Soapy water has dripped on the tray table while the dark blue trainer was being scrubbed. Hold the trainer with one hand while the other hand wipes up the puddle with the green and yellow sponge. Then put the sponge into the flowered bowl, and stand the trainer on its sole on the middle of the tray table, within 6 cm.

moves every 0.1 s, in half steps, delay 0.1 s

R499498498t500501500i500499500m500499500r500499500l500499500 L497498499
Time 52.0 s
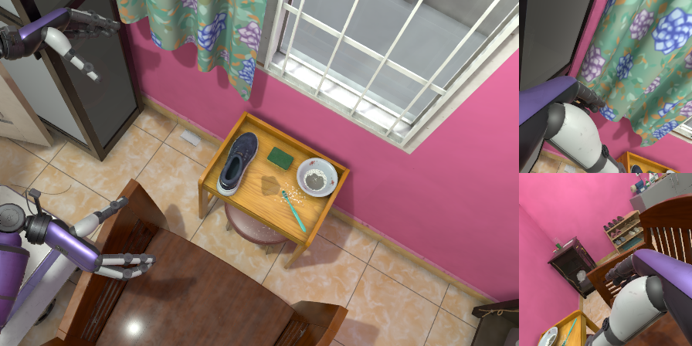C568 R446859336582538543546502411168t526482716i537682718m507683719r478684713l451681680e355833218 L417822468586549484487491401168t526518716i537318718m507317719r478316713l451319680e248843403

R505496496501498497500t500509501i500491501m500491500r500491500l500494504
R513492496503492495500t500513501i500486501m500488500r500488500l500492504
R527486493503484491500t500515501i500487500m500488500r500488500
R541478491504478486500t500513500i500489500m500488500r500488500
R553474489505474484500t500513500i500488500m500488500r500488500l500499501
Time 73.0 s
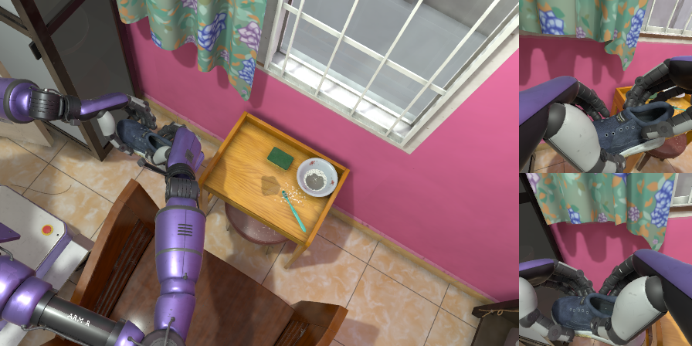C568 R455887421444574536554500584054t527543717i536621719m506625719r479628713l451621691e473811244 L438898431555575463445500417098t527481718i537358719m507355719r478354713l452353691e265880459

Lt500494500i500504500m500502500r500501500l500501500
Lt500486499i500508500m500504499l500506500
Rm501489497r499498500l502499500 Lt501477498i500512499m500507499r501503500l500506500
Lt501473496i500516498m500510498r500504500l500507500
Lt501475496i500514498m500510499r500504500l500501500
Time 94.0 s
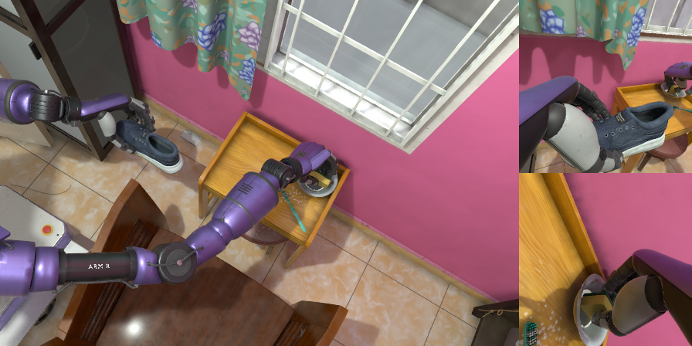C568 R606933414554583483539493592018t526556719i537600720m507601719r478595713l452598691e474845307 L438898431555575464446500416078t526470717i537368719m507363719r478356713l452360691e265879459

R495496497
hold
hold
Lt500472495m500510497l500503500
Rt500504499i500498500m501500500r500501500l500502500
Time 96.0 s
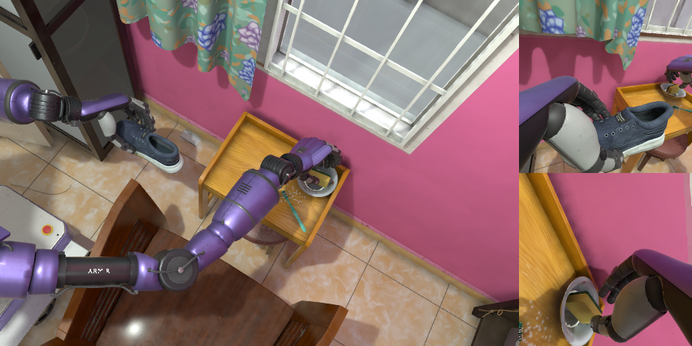C568 R604920414554583484539492592046t526546718i537618719m507618719r478619713l452622691e476842302 L438898431555575464446499416078t527470717i537368719m507363719r478357713l452360691e265879459

R436420490509502522500t500488500i500512500m500512500r500512500l500512500
R422438486511502528500t500480500i500519500m500519500r500516500l501517500e508476472
R413454485511502532500t500475500i500524500m500524500r500523500l501519500e506476475
R412456483511504534500t500482500i500518500m500518500r500518500l500518500
R410456483512504536500
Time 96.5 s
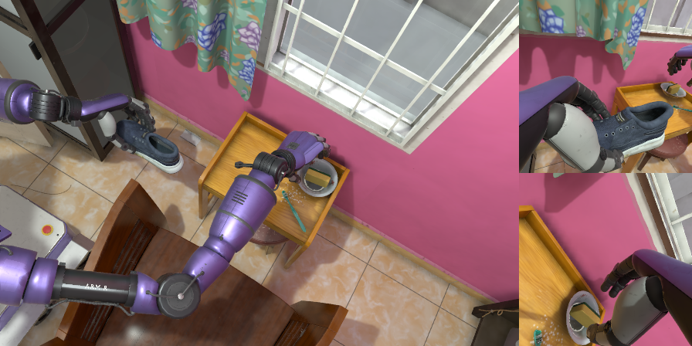C568 R584903412538592493541490591094t526522718i537642720m507642719r478642713l453644691e479834284 L438898431555575464446499416078t527470717i537368719m507363719r478357713l452360691e265879459

R410456483512504536500r500504500
R412460483510504537500
R413458485510502537500
R411458485511502534500
R412458483511502534500
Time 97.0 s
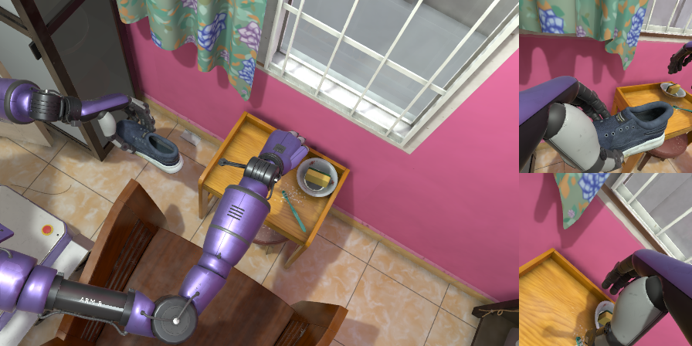C568 R557893410513599504545490589105t526516718i537648719m507648719r478648713l452652691e478826268 L438898431555575464446499416078t527470717i537368719m507363719r478357713l452360691e265879459

R412458481511502534500
R412460483512502536500
R410460483512502536500e500484487
R412460483509502535500 Ll499502500
R412460483511502534500
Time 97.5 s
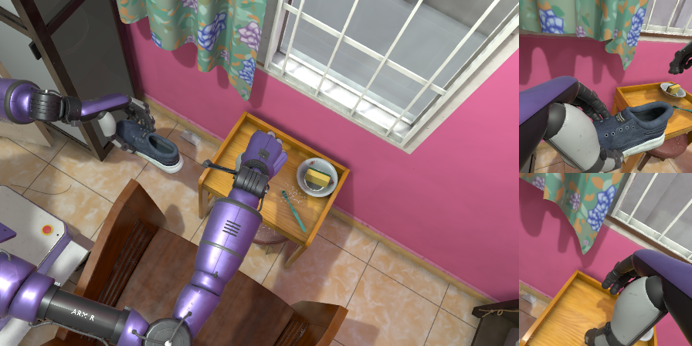C568 R531883407487598516550492586105t526516718i537648719m507648719r478649713l452652691e476816253 L438898431555575464446499416078t527470717i537368719m507363719r478357713l452360691e265879459

R410460483513500534500
R410462481513500534500
R410462483511502534500
R410462483511502534500
R408462484513500532500
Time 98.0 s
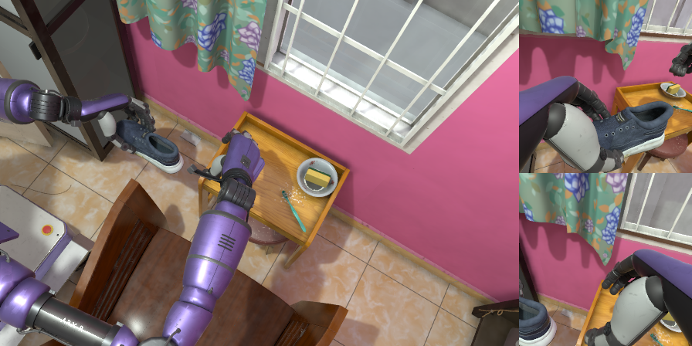C568 R505872404462588528553496585105t526516718i537648719m507648719r478649713l452652691e472800240 L438898431555575464446499416078t527470717i537368719m507363719r478357713l452360691e265879459

R405468492512500530500
R402480503509500527500
R401496520507498521500
R406510533504498513500
R416518540
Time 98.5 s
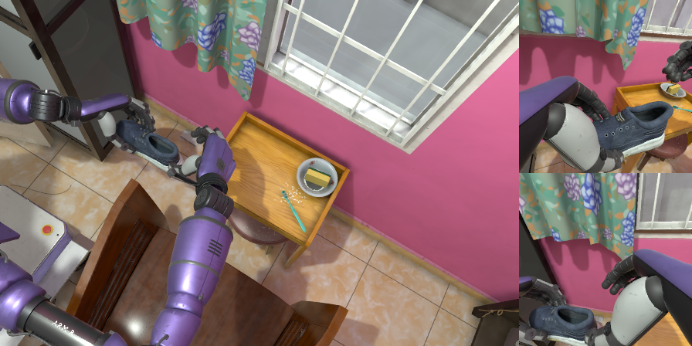C568 R479867407446576537555499584105t526516718i537648719m507648719r478649713l452652691e468788234 L438898431555575464446499416078t527470717i537368719m507363719r478357713l452360691e265879459

R429518540501498504500
R447514530
R465510520
R482502508
hold
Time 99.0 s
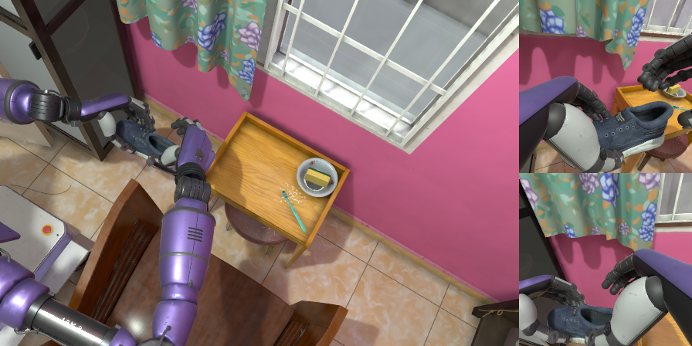C568 R464872415444575536554500584105t526516718i537648719m507648719r478649713l452652691e471798238 L438898431555575464446500416078t527470717i537368719m507363719r478357713l452360691e265880459

hold
hold
hold
hold
R499500496
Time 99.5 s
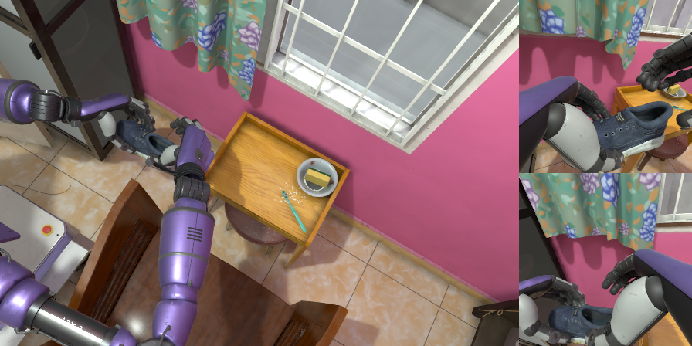C568 R464872415444575536554500584105t526516718i537648719m507648719r478649713l452652691e471798238 L438898431555575464446500416078t527470717i537368719m507363719r478357713l452360691e265879459

Lm500509498l501503500
hold
hold
R494510500
R487524504
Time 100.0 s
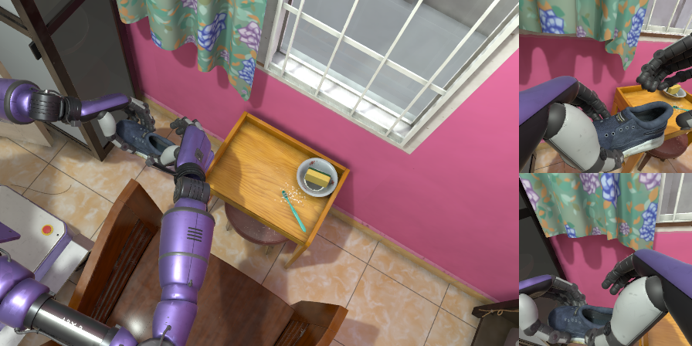C568 R463872415444575537554499584105t526516718i537648719m507648719r478649713l452652691e471798238 L438898431555575464446500416078t527470717i537368719m507363719r478357713l452361691e265880459

R478542509
R475548513t500505500i500496500m500496500r500496500l500496500
R475546513500500500500t500513500i500488500m500488500r500488500l500488500
R478540509i500488500m500488500r500488500l500489500
R481532506t500511500i500488500m500488500r500488500l500489500
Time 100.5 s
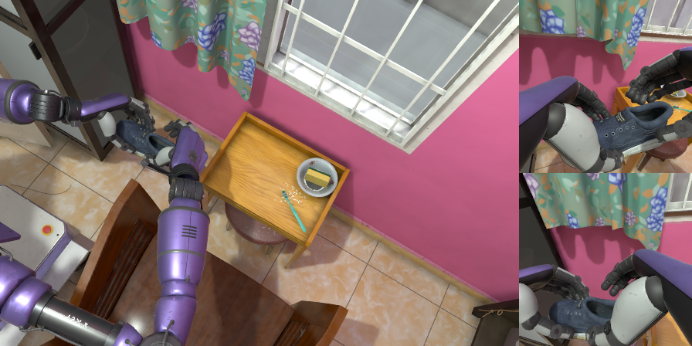C568 R458884419444574536554500584088t526525718i537640720m507639719r478640713l452643691e472807242 L438898431555575464446500416078t527470717i537368719m507363719r478357713l452361691e265880459

R487524504t500501500i500499500m500499500r500494500l500495500
R492512501t501510498i500494499m500497499r500496500l500496500
Rt500502500i500497500m500497500
Rt499500500i500499500m500499500
Rt500507500i500496500m500497500r500495500l500495500
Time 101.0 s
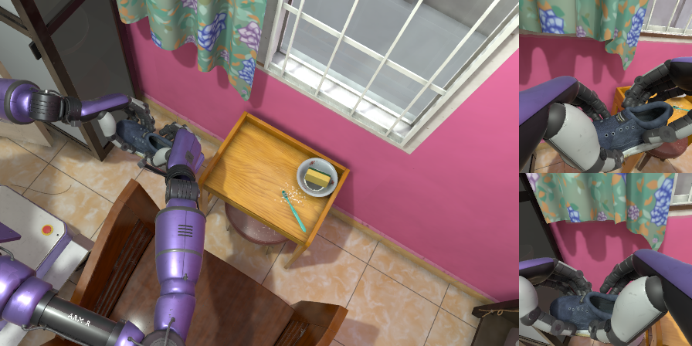C568 R455889420444574536554500584070t527534717i537630719m507631719r478632713l452635691e473811243 L438898431555575464446500416078t527470717i537368719m507363719r478357713l452361691e265880459

Rt501519497i499490499m500495499r500494500l500494500
Rt502528494i499485497m500491498r500496499
Rt502523495i500487498m500491499r500495499l500496500
Rt501523495i500487498m500491499l500496500
Rl500496500
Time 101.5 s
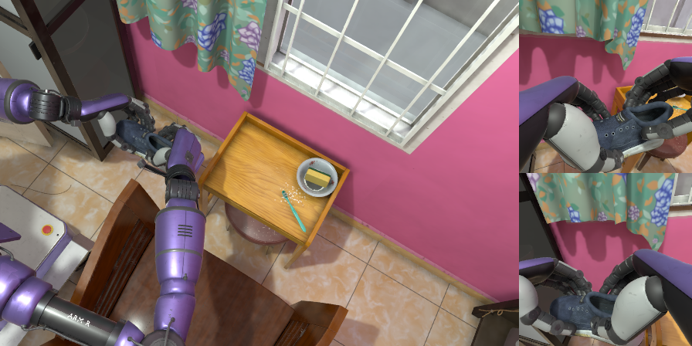C568 R455889420444575536554500584055t527544716i537623719m507627719r478629713l452627691e473811243 L438898431555575463445499416078t527470717i537368719m507363719r478357713l452361691e265879459

Rt501524495i499487498m500491498l500497500
Rt501525494l500498500
Lt500471495i499513498m501509498l499503501
Lt500478497i499510499m501507499r500502500l499502500
Lt500493499i500503499m500502499r500501500l500501500
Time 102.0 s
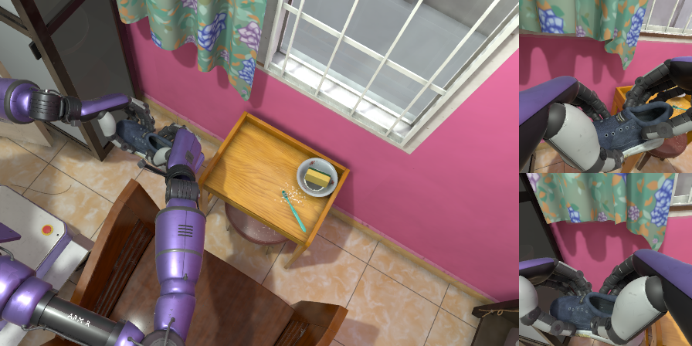C568 R455889420444574536554500584055t527544717i536623719m506626719r478629713l452624691e473811243 L438898431555575463445499416078t527470717i536368719m507363719r478357713l451361691e265879459

Lt500501500i501499500m500499500r500499500l501499500
Lt500502500i501498500m500498500r500498500l501498500
Lt500503500i500497500m500497500r500496500l500496500
R499496498 Lt500503500i500496500m500496500r500495500l500495500
Lt500507500i500491500m500494500r500494500l500493500
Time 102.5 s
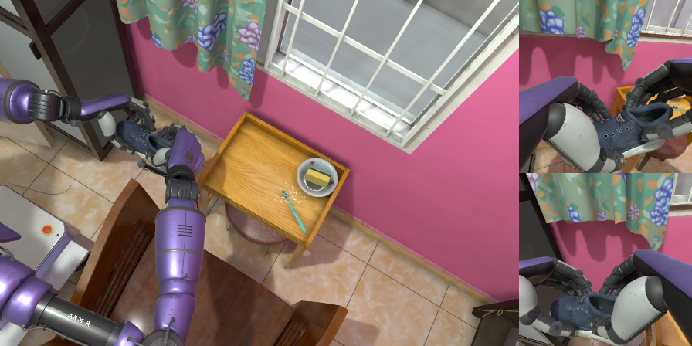C568 R455889420444575536554500584055t527544717i536623719m506626719r478628713l452624691e473811243 L438898431556575464446500416085t526474718i537365719m507360719r478354713l452357691e265880459

Lm500497500r500498500
Lt500504500r500502500l500498500
Lt500501500r500505500
L497496499t500503500i500496500m500497500r500501500l500497500
L491486503t500512500i500488500m500488500r500491500l501494501
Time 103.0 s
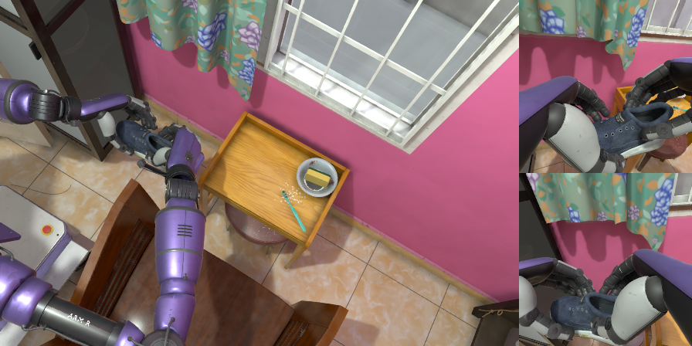C568 R455889420444575536554500584055t527544717i536623719m506626719r478628713l452624691e473811243 L438898431556575464446500416097t526480718i537357719m507356719r478354713l452351691e265880459

R503496495 L480472511t500516500i500484500m500484500r500485500l501491499
R513496489 L470456518
R527496480 L465446522500500500500l499494498e483480531
R549498469501502502500 L463442523l499494498e480476536
R567500461501506502500 L463442523e482476533
